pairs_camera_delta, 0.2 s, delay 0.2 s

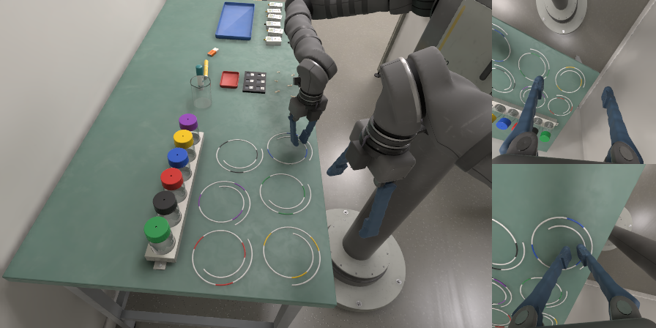R 169 -77 925, -4 64 77, 92 -28 28, 13. L 200 66 553, -3 64 77, 24 75 -61, 124. Camera 1490, 3 -64 -77

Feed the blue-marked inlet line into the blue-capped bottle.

R: position x=-2 y=+4 z=+4 rotation rx=+0.0 ry=+0.0 rz=+0.0
